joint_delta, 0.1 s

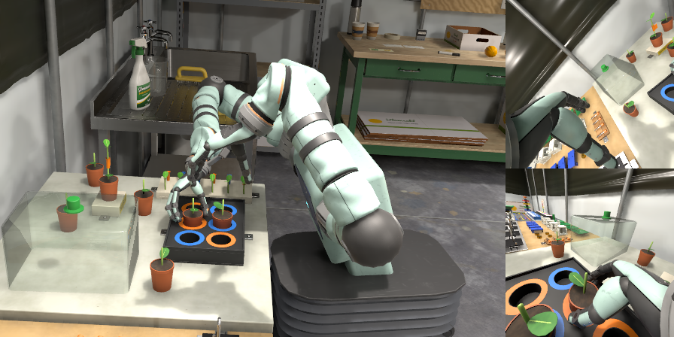R joints 118 67 -85 133 76 -43 112, 451 25 53, -24 56 -79, 92 40 0, 56, tips 13 5 105, 18 74 106, 3 73 105. L joints 158 106 -79 119 154 -128 95, 410 304 277, 0 0 -100, -100 0 0, 81, tips 13 10 103, 18 -89 104, 3 -90 105. Torso joints 86. Base. Camera 496 1231 704, -14 -91 -40, -99 12 7

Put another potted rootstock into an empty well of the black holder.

R511503501498518500492507t500497500i500504500m500504500 B500500500
